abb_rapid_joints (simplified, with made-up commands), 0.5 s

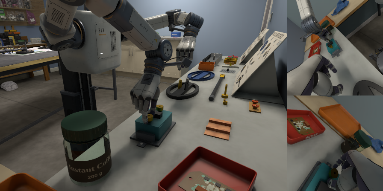R joints 119 29 -136 113 92 -88 161, 470 -245 77, -2 1 -100, 2 -100 -1, 18, tips 16 25 125, 16 71 125, 7 44 64, -10 41 57, -22 41 52. L joints 111 52 -108 111 -55 54 138, 459 119 172, 0 0 -100, 0 100 0, 21, tips 15 -22 124, 15 -72 125, 7 -43 74, -10 -41 66, -21 -39 60. Torso joints 730. Camera 708 -724 354, -44 82 -35, 88 47 -1
T_ROB_R: MoveAbsJ [119.3,29.1,-136.2,113.2,92.4,-88.1,161.3], v10, fine, tool0;
T_ROB_R: g_MoveTo 18.1;
T_ROB_R: Set_thumb [16.1,24.7,124.7];
T_ROB_R: Set_index [15.6,71.4,125.3];
T_ROB_R: Set_middle [6.5,44.2,64.3];
T_ROB_R: Set_ring [-9.8,41.0,57.3];
T_ROB_R: Set_little [-22.1,41.0,52.1];
T_ROB_L: MoveAbsJ [110.6,51.6,-108.0,111.4,-55.0,54.0,138.1], v10, fine, tool0;
T_ROB_L: g_MoveTo 20.8;
T_ROB_L: Set_thumb [15.5,-21.8,124.0];
T_ROB_L: Set_index [15.4,-72.0,125.5];
T_ROB_L: Set_middle [6.6,-43.3,73.6];
T_ROB_L: Set_ring [-10.2,-40.5,66.0];
T_ROB_L: Set_little [-21.2,-39.4,59.8];
Set_torso [730.3];

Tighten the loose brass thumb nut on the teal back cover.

T_ROB_R: MoveAbsJ [111.0,55.5,-124.9,132.1,50.6,-78.6,109.3], v300, fine, tool0;
T_ROB_R: g_MoveTo 20.9;
T_ROB_R: Set_thumb [14.6,21.8,124.7];
T_ROB_R: Set_index [15.6,71.8,125.3];
T_ROB_R: Set_middle [6.5,44.0,73.8];
T_ROB_R: Set_ring [-9.8,40.2,65.0];
T_ROB_R: Set_little [-21.4,39.1,58.8];
T_ROB_L: MoveAbsJ [110.5,51.6,-108.1,111.4,-55.1,53.9,138.1], v10, fine, tool0;
T_ROB_L: g_MoveTo 21.3;
T_ROB_L: Set_thumb [15.6,-21.2,124.1];
T_ROB_L: Set_index [15.4,-72.0,125.4];
T_ROB_L: Set_middle [6.6,-43.3,73.8];
T_ROB_L: Set_ring [-10.4,-40.7,65.4];
T_ROB_L: Set_little [-20.8,-39.4,59.9];
Set_torso [731.3];
